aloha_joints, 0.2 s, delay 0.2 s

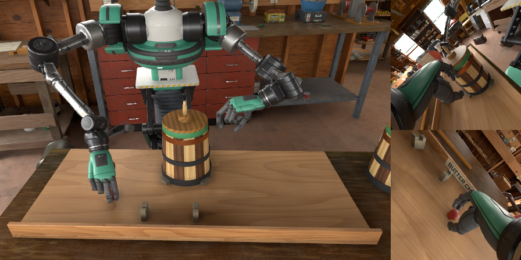R joints 92 47 -114 90 53 -35 55, 588 -200 797, -1 0 -100, 98 20 -1, 42, tips 15 18 125, 24 74 125, 6 75 125, -10 40 66, -21 39 60. L joints 55 42 -33 77 111 -93 -74, 507 184 961, -4 -34 -94, 14 93 -34, 36, tips 15 -22 125, 23 -72 125, 6 -73 125, -10 -40 66, -21 -39 60. Torso joints 255. Base. Camera 1305 -15 1440, -85 9 -52, 11 99 -1
[0.953, 0.736, -0.583, 1.352, 1.933, -1.616, -1.296, 0.37, 0.015, -0.022, 0.125, 0.023, -0.072, 0.125, 0.006, -0.073, 0.125, -0.010, -0.040, 0.066, -0.021, -0.039, 0.060, 1.601, 0.822, -1.985, 1.563, 0.926, -0.618, 0.964, 0.44, 0.015, 0.018, 0.125, 0.024, 0.074, 0.125, 0.006, 0.075, 0.125, -0.010, 0.040, 0.066, -0.021, 0.039, 0.060, 0.255, 0.000, 0.000, 0.000]

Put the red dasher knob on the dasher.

[0.953, 0.736, -0.583, 1.351, 1.933, -1.616, -1.296, 0.37, 0.014, -0.022, 0.125, 0.023, -0.072, 0.125, 0.006, -0.073, 0.125, -0.010, -0.040, 0.066, -0.021, -0.039, 0.059, 1.575, 0.810, -1.983, 1.542, 0.902, -0.603, 0.978, 0.29, 0.015, 0.025, 0.125, 0.024, 0.066, 0.125, 0.006, 0.066, 0.125, -0.010, 0.040, 0.065, -0.022, 0.039, 0.059, 0.255, 0.000, 0.000, 0.000]
